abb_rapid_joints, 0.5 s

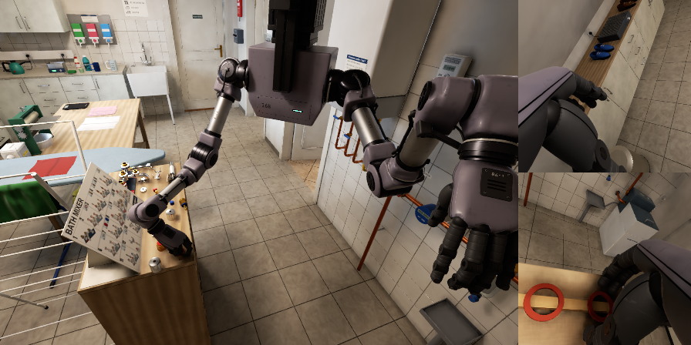R joints 25 9 58 44 -95 -107, 470 -261 16, 0 0 -100, -20 98 0, 50, tips 15 14 124, 23 79 125, 5 80 126, -11 40 66, -27 38 59. L joints 57 26 95 27 -115 3, 593 425 530, 0 0 -100, -100 0 0, 96, tips 15 12 123, 26 -105 124, 5 -106 125, -16 -106 122, -40 -102 103. Torso joints 765. Base. Camera 933 256 831, -77 -31 -57, -39 92 3
T_ROB_R: MoveAbsJ [25.4,9.3,57.6,43.7,-94.6,-107.3], vmax, fine, tool0;
T_ROB_R: g_MoveTo 50.3;
T_ROB_R: Set_thumb [14.9,14.2,124.4];
T_ROB_R: Set_index [23.4,79.4,125.5];
T_ROB_R: Set_middle [5.0,79.5,125.6];
T_ROB_R: Set_ring [-11.3,39.8,66.4];
T_ROB_R: Set_little [-27.0,37.5,59.5];
T_ROB_L: MoveAbsJ [56.9,26.4,95.2,27.4,-114.5,2.5], vmax, fine, tool0;
T_ROB_L: g_MoveTo 96.0;
T_ROB_L: Set_thumb [15.0,12.0,123.1];
T_ROB_L: Set_index [25.9,-105.4,124.4];
T_ROB_L: Set_middle [5.0,-106.2,125.3];
T_ROB_L: Set_ring [-16.1,-106.3,121.7];
T_ROB_L: Set_little [-39.7,-102.0,103.2];
Set_torso [764.6];
Set_base [0.0,0.0,0.0];

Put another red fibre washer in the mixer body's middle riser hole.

T_ROB_R: MoveAbsJ [25.3,9.3,57.4,43.6,-94.3,-107.5], vmax, fine, tool0;
T_ROB_R: g_MoveTo 41.3;
T_ROB_R: Set_thumb [14.9,19.2,124.4];
T_ROB_R: Set_index [23.4,74.4,125.5];
T_ROB_R: Set_middle [5.0,74.4,125.6];
T_ROB_R: Set_ring [-11.5,39.8,65.6];
T_ROB_R: Set_little [-27.3,37.3,58.9];
Set_base [0.0,-0.1,0.0];
